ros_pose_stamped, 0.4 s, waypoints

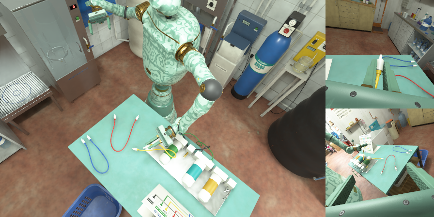R 331 -286 435, 33 89 -31, 86 -41 -29, 110. L 440 474 250, 94 -9 -34, -8 -100 3, 14. Base. Camera 636 741 1186, -36 -38 -85, -82 56 9
right_pose: {position: {x: 0.3309, y: -0.2862, z: 0.4352}, orientation: {x: -0.726, y: -0.355, z: -0.424, w: 0.409}}
right_gripper: {position: 0.1100}
left_pose: {position: {x: 0.4396, y: 0.4738, z: 0.2500}, orientation: {x: 0.818, y: -0.026, z: 0.573, w: 0.036}}
left_gripper: {position: 0.0137}
base: {forward: 0.0000, left: 0.0000, turn_left: 0.000}

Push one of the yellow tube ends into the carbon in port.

right_pose: {position: {x: 0.3309, y: -0.2861, z: 0.4354}, orientation: {x: -0.726, y: -0.355, z: -0.424, w: 0.409}}
left_pose: {position: {x: 0.2961, y: 0.4891, z: 0.2001}, orientation: {x: 0.861, y: 0.032, z: 0.508, w: -0.003}}
left_gripper: {position: 0.0000}
base: {forward: 0.0001, left: 0.0000, turn_left: 0.000}
